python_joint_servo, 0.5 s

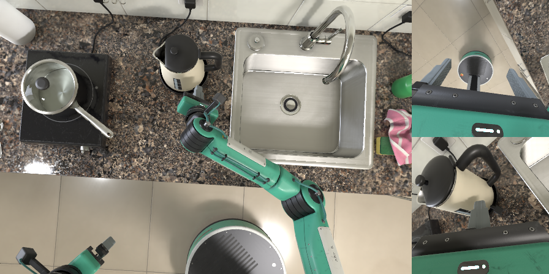R joints 52 32 -34 75 10 -84 -94, 808 -447 190, 54 -47 -70, -83 -43 -35, 0. L joints 107 17 -91 78 -75 98 -119, 640 35 389, 0 0 -100, 0 -100 0, 110. Torso joints 754. Camera 653 -331 1115, 3 -4 -100, -66 -75 1
right.servo_j([0.908, 0.563, -0.598, 1.310, 0.172, -1.463, -1.638])
right.gripper.move(0.000)
left.servo_j([1.866, 0.298, -1.583, 1.353, -1.313, 1.702, -2.071])
left.gripper.move(0.110)
torso.move(0.754)

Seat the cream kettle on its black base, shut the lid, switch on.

right.servo_j([0.815, 0.523, -0.634, 1.177, 0.114, -1.280, -1.559])
left.servo_j([1.866, 0.298, -1.583, 1.354, -1.313, 1.702, -2.070])
